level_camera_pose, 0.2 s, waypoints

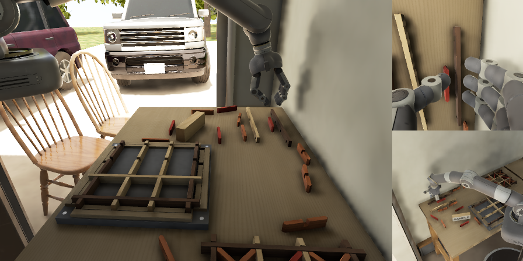R 279 302 872, 27 96 -5, 95 -28 -14, 19, tips 0 -24 176, 30 19 178, 0 19 178, -30 19 178. Base. Camera 396, -1 44 90, 100 3 0
R570575468527596495595472486019t500500500i500500500m500500500r500500500 B500500500

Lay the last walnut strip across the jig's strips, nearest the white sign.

R575579474529596498595471492019t500500501i500500501m500501500r500499500
